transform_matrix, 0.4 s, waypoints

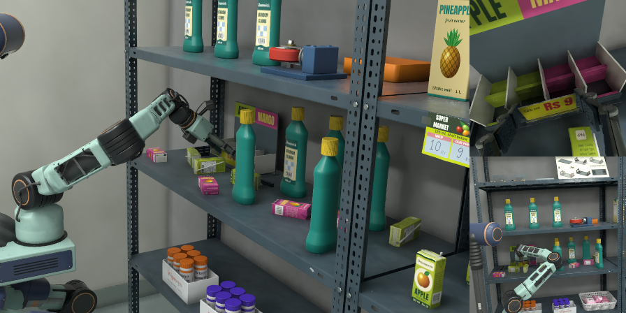R 632 -27 53, 78 1 -63, 1 -100 0, 89. Base. Camera -351 -1632 532, 52 82 -25, 85 -53 3
matrix: 0.629 0.006 0.778 0.632 0.002 -1.000 0.007 -0.027 0.778 -0.003 -0.629 0.053; gripper: 0.089
base: 0.000 0.000 0.000

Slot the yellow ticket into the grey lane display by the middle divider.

matrix: 0.641 0.008 0.768 0.632 0.006 -1.000 0.005 -0.027 0.768 0.001 -0.641 0.042; gripper: 0.087
